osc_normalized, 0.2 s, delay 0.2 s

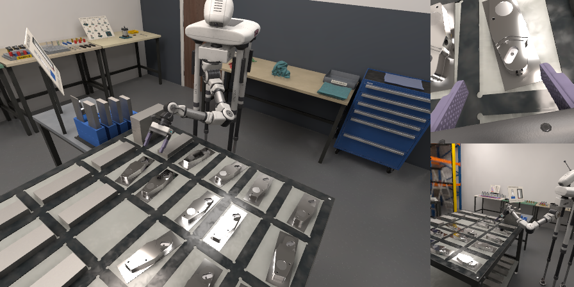R 907 -70 78, 69 -12 -71, -17 -99 1, 91. Base. Camera 1751 502 820, -78 -23 -58, -32 94 6

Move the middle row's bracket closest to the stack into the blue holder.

[0.223, -0.084, 0.022, 0.000, -0.007, 0.033, -0.65, 0.000, 0.000, 0.000]
